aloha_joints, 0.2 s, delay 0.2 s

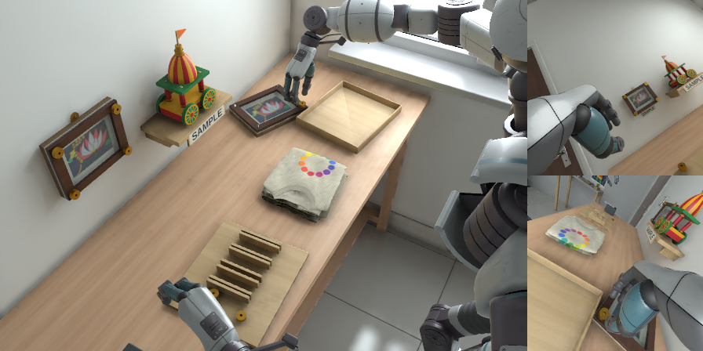R joints 92 54 -83 60 123 -69 -86, 776 -450 81, 0 0 -100, 17 99 0, 38, tips 21 28 153, 33 88 155, 9 87 154. L joints 122 112 -130 129 -81 -20 150, 534 472 247, 75 -15 -64, -63 13 -77, 24, tips 21 -35 153, 30 -80 155, 6 -80 155. Torso joints 490. Base. Camera 115 820 1112, 38 -60 -71, -85 -53 -1
[2.132, 1.961, -2.261, 2.249, -1.417, -0.348, 2.624, 0.21, 0.021, -0.035, 0.153, 0.030, -0.080, 0.155, 0.006, -0.080, 0.155, 1.600, 0.940, -1.456, 1.046, 2.146, -1.213, -1.501, 0.32, 0.021, 0.028, 0.153, 0.033, 0.088, 0.155, 0.009, 0.087, 0.154, 0.490, 0.000, 0.000, 0.000]

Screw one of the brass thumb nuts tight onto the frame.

[2.132, 1.962, -2.261, 2.249, -1.417, -0.348, 2.624, 0.20, 0.021, -0.035, 0.153, 0.030, -0.080, 0.154, 0.006, -0.080, 0.155, 1.593, 0.946, -1.454, 1.053, 2.146, -1.206, -1.502, 0.32, 0.021, 0.028, 0.153, 0.033, 0.088, 0.155, 0.009, 0.087, 0.154, 0.490, 0.000, 0.000, 0.000]
